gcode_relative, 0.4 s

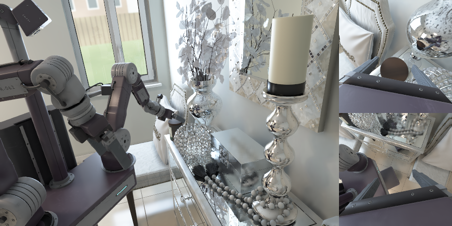R 269 -9 352, 9 32 -94, 98 -21 2, 110. L 49 702 136, 16 77 -61, 98 -21 0, 110. Camera 698 -363 672, -50 78 -37, 86 51 -10

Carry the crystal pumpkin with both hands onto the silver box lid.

T2 G91 G1 X0.2 Y0.2 Z18.6
